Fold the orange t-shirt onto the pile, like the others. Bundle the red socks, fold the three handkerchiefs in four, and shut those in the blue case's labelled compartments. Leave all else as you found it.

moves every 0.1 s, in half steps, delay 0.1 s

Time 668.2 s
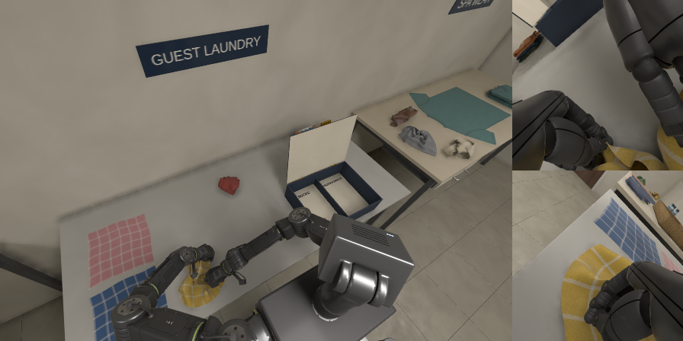C550 R471772316496600502409498458000t512546595i517536599m504537594r489565602l476566592e558707358 L460774342504600498424502434000t512457602i519456606m503459605r489462602l477460592e428686272

Rt497467507i505527510
Rt497468507m497522511
Rt496468506i506527509
Ri505524506m497522511
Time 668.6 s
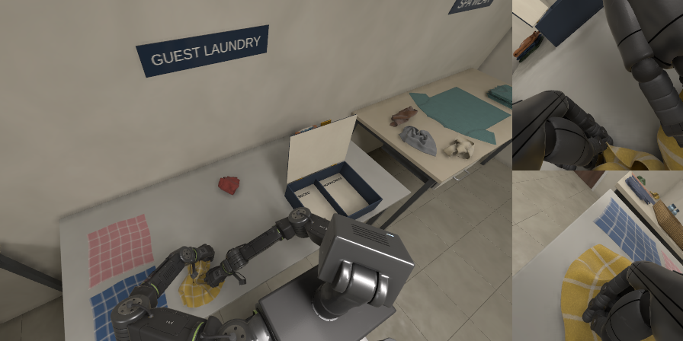C550 R471772317496600502409498458000t513538597i520548607m503542598r489565602l476566592e558707358 L460774342504600498424502434000t512457602i519456606m503459605r489462602l477460592e428686272

Rt498486501i501510500m500514503
Rt501496501m500508501
Ri498503499
Rt502500502i498501499m501502500
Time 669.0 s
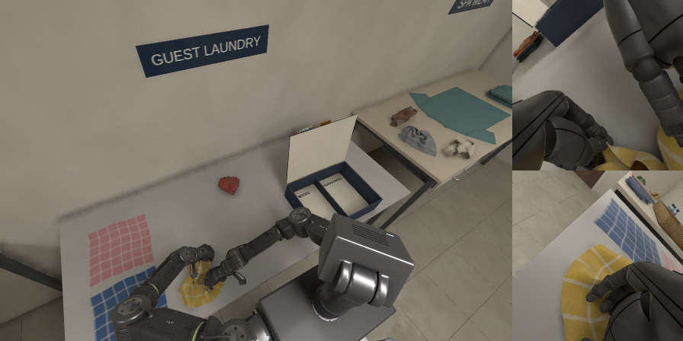C550 R471772316496600502409498458039t509514602i522565608m502565606r489565602l476566592e558707358 L460774342504600498424502434000t512457602i519456606m503459605r489462602l477460592e428686272

Ri497500499m501500500
Ri498499499
Rt501501501i498500499
Ri499500499
R503500499t501501501i499500499
R504504500498500499500
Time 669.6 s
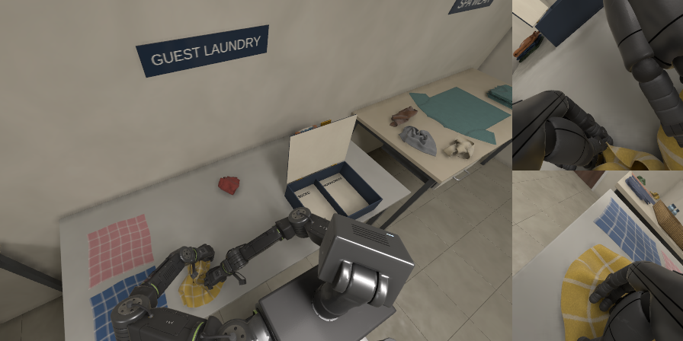C550 R471772316496600502409498458038t511514604i519564606m503565606r489565602l476566592e558707358 L460774342504600498424502434000t512457602i519456606m503459605r489462602l477460592e428686272

R507508500496500500500t501500501i499500499m501500499
R507512500
R507512500
R504510500t501500500
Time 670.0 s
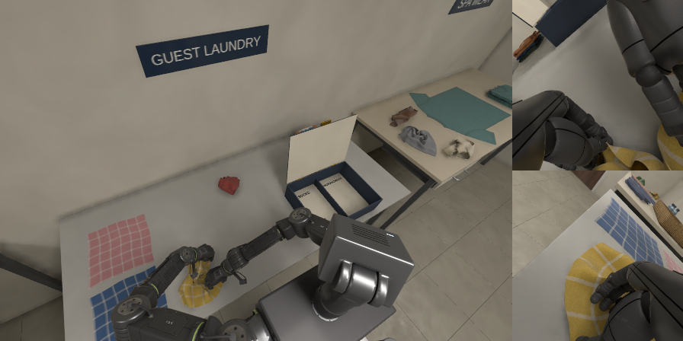C550 R472773316497600500409497458038t512514604i518564605m503564605r489565602l476566592e558707358 L460774343504600498424502434000t512457602i519456606m503459605r489462602l477460592e428686272

R503506499
hold
R503504499
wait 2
Rt501505500i500495500m500496500r500495500l501495500
hold
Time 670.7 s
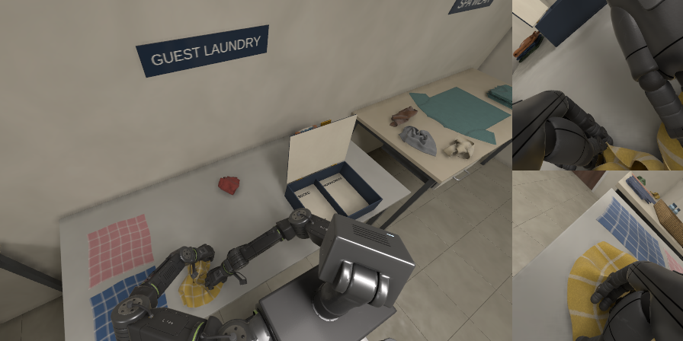C550 R472774317497600501409497458038t512514604i518564605m504565605r489565602l476566592e558708358 L460774342504600498424502434000t512457602i519456606m503459605r489462602l477460592e428686272

Ri500495500m500496500r500495500l500495500
Rt501504500i500495500m500496500r500495500l500495500
Rt500504500i500495500m500496500r500495500l500495500
Ri500495500m500496500r500495500l500495500
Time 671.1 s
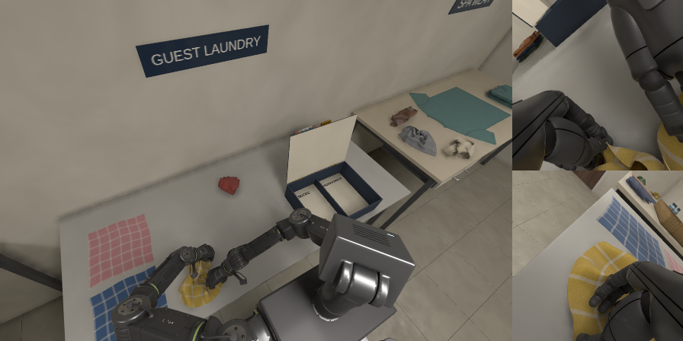C550 R472774317497600501409497458030t512517604i518559605m504560605r489559602l477560592e558708358 L460774342504600498424502434000t512457602i519456606m503459605r489462602l477460592e428686272

Rt500504500i500495500m500496500r500495500l500495500
Rt501504500i500495500m500496500r500495500l500495500
Rt501504500i500495500m500496500r500495500l500495500
Rt501505500i500495500m500496500r500495500l500495500
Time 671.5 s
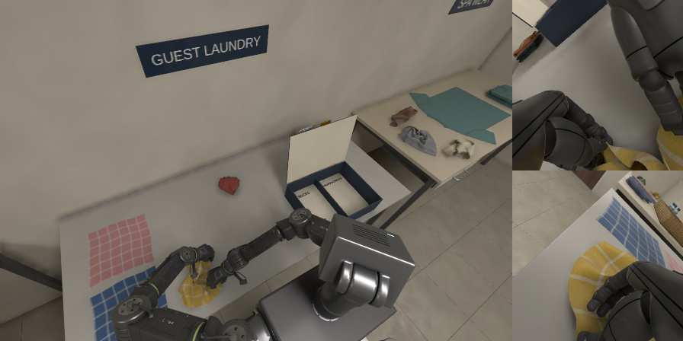C550 R472774317497600501409497458022t512520604i518552605m504555605r489553602l477554592e558708358 L460774342504600498424502434000t512457602i519456606m503459605r489462602l477460592e428686272

Ri500495500m500496500r500495500l500495500
Rt500505500i500495500m500496500r500495500l500495500
Rt500505500i500494500m500496500r500494500l500495500
Rt500505500i500494499m500496500r500494500l500495500
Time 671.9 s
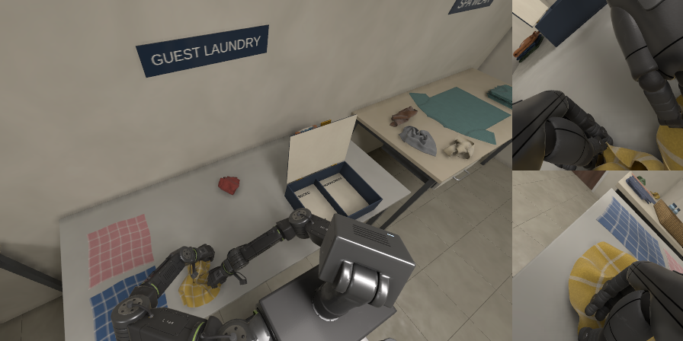C550 R472774317497600501409497458012t512524604i518546606m504550605r489546602l476547592e558708358 L460774342504600498424502434000t512457602i519456606m503459605r489462602l477460592e428686272

Rt500505500i500493498m500496500r500494500l500494500
Rt501505500i500494498m500496500r500495500
Rt501505500m500496500l501497500
Rt501506500m500495500
